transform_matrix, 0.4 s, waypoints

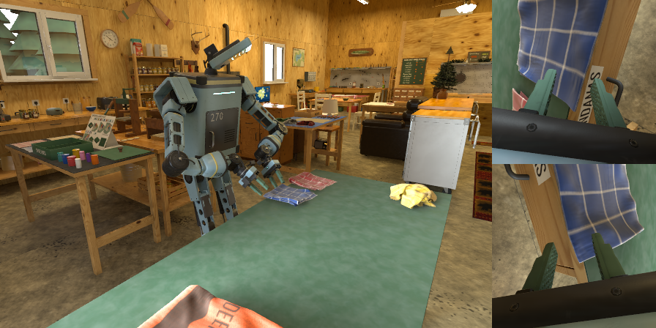R 387 -56 825, 71 27 -65, 68 -1 74, 45. L 404 70 823, 71 -26 -65, -68 0 -74, 45. Base. Camera 1156 -1178 1374, -59 75 -29, 79 61 -2
right matrix: -0.191 0.677 0.711 0.387 0.964 -0.007 0.266 -0.056 0.186 0.736 -0.651 0.825; gripper: 0.045
left matrix: -0.188 -0.677 0.711 0.404 -0.966 -0.002 -0.257 0.070 0.175 -0.736 -0.654 0.823; gripper: 0.045
base: 0.000 0.000 0.000

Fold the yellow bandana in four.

right matrix: -0.187 0.693 0.697 0.347 0.963 -0.011 0.269 -0.057 0.194 0.721 -0.665 0.833
left matrix: -0.184 -0.696 0.694 0.364 -0.966 -0.002 -0.258 0.070 0.181 -0.718 -0.672 0.831
